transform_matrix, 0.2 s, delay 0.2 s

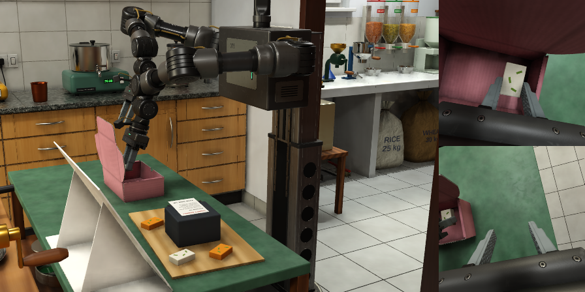R 490 -262 187, 42 0 -91, 0 -100 0, 60. L 560 -44 72, 35 1 -94, 1 -100 0, 35. Base. Camera 1121 1677 618, -46 -85 -26, -88 47 0
right matrix: 0.906 -0.001 0.422 0.490 -0.001 -1.000 0.001 -0.262 0.422 -0.002 -0.906 0.187; gripper: 0.060
left matrix: 0.935 0.015 0.353 0.560 0.013 -1.000 0.006 -0.044 0.353 -0.001 -0.935 0.072; gripper: 0.035
base: 0.000 0.000 0.000

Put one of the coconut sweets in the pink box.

right matrix: 0.907 -0.001 0.422 0.491 -0.001 -1.000 0.001 -0.262 0.422 -0.002 -0.907 0.186
left matrix: 0.932 0.007 0.363 0.581 0.006 -1.000 0.003 -0.043 0.363 0.000 -0.932 0.024; gripper: 0.049
